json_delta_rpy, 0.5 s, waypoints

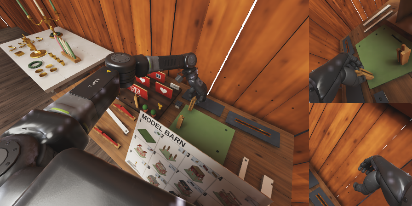R 410 -371 1290, 49 9 -87, 85 15 50, 40, tips 15 20 124, 21 74 125, 4 74 125, -12 75 122, -27 77 109. L 532 -14 918, -1 4 -100, 20 98 4, 17, tips 13 -32 125, 22 -64 124, 3 -65 123, -10 -40 66, -21 -39 59. Base. Head 22 51. Camera 68 26 1426, 57 24 -79, 38 -93 -1

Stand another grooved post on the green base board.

{"right": {"position": {"x": -0.4, "y": 0.1, "z": 0.2}, "thumb": {"thumb_x": 0.0, "thumb_y": 0.1, "thumb_z": 0.0}, "index": {"index_x": 0.0, "index_y": -0.6, "index_z": 0.2}, "middle": {"middle_x": 0.0, "middle_y": 0.2, "middle_z": 0.1}, "ring": {"ring_x": 0.0, "ring_y": -0.3, "ring_z": 0.0}, "little": {"little_x": 0.1, "little_y": -0.1, "little_z": 0.0}}, "left": {"position": {"x": -0.1, "y": -0.2, "z": -10.2}, "grip": 0.02, "thumb": {"thumb_x": 0.1, "thumb_y": -16.7, "thumb_z": -5.1}, "index": {"index_x": -0.6, "index_y": 7.1, "index_z": -2.0}, "middle": {"middle_x": 1.1, "middle_y": 8.0, "middle_z": -3.2}, "ring": {"ring_x": 0.0, "ring_y": 0.0, "ring_z": 0.1}, "little": {"little_x": 0.6, "little_y": -0.2, "little_z": -0.1}}, "head": {"pan": 0.0, "tilt": -0.1}}
